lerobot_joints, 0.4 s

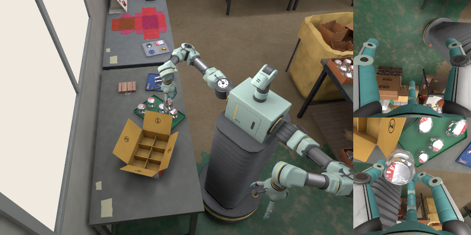R joints 75 102 -59 128 -124 133 -53, 232 -479 1116, -8 0 -100, -84 -54 7, 42, tips 0 -66 147, 8 4 147, -10 4 147. L joints 138 62 -111 111 -108 128 -88, 383 343 1241, 0 0 -100, 0 -100 0, 142, tips 0 82 147, 71 -41 147, -71 -41 147. Torso joints 439. Base. Camera 953 399 2345, -41 -46 -78, -74 67 -1
{"right_j1.pos": 75.3, "right_j2.pos": 102.1, "right_j3.pos": -59.0, "right_j4.pos": 128.0, "right_j5.pos": -123.9, "right_j6.pos": 132.7, "right_j7.pos": -52.7, "right_grip.pos": 29, "right_thumb_x.pos": 0.0, "right_thumb_y.pos": -66.4, "right_thumb_z.pos": 147.4, "right_index_x.pos": 8.3, "right_index_y.pos": 4.4, "right_index_z.pos": 146.9, "right_middle_x.pos": -10.4, "right_middle_y.pos": 3.7, "right_middle_z.pos": 146.6, "left_j1.pos": 138.0, "left_j2.pos": 61.7, "left_j3.pos": -111.3, "left_j4.pos": 110.8, "left_j5.pos": -108.1, "left_j6.pos": 128.4, "left_j7.pos": -88.0, "left_grip.pos": 100, "left_thumb_x.pos": 0.0, "left_thumb_y.pos": 82.0, "left_thumb_z.pos": 146.6, "left_index_x.pos": 71.1, "left_index_y.pos": -41.0, "left_index_z.pos": 146.5, "left_middle_x.pos": -71.1, "left_middle_y.pos": -41.0, "left_middle_z.pos": 146.5, "t1.pos": 439.4, "forward.pos": 0.0, "left.pos": 0.0, "turn_left.pos": 0.0}

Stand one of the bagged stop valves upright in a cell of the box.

{"right_j1.pos": 72.0, "right_j2.pos": 95.3, "right_j3.pos": -55.8, "right_j4.pos": 127.3, "right_j5.pos": -125.9, "right_j6.pos": 131.6, "right_j7.pos": -66.7, "right_grip.pos": 19, "right_thumb_x.pos": 0.0, "right_thumb_y.pos": -45.8, "right_thumb_z.pos": 148.9, "right_index_x.pos": 2.5, "right_index_y.pos": -8.7, "right_index_z.pos": 140.7, "right_middle_x.pos": -4.4, "right_middle_y.pos": -8.1, "right_middle_z.pos": 140.7, "left_j1.pos": 138.0, "left_j2.pos": 61.7, "left_j3.pos": -111.3, "left_j4.pos": 110.9, "left_j5.pos": -108.0, "left_j6.pos": 128.5, "left_j7.pos": -88.0, "left_grip.pos": 100, "left_thumb_x.pos": 0.0, "left_thumb_y.pos": 82.0, "left_thumb_z.pos": 146.6, "left_index_x.pos": 71.1, "left_index_y.pos": -41.0, "left_index_z.pos": 146.5, "left_middle_x.pos": -71.1, "left_middle_y.pos": -41.0, "left_middle_z.pos": 146.5, "t1.pos": 439.4, "forward.pos": 0.0, "left.pos": 0.1, "turn_left.pos": 0.0}
